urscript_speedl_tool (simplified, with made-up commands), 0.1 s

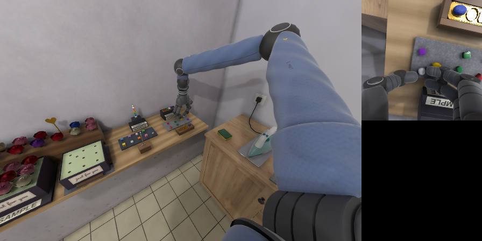R 12 514 757, -1 100 0, -74 -1 -67, 16, tips 0 -20 159, 15 19 160, -15 18 160. Camera 530, 0 59 81, 100 0 0

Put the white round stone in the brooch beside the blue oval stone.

speedl(in_tool([0.000, 0.000, 0.000, 0.00, 0.00, 0.00]), a=5)
rq_move(238)
set_thumb([0.000, 0.049, -0.008])
set_index([0.000, -0.058, 0.000])
set_middle([0.000, -0.037, 0.005])
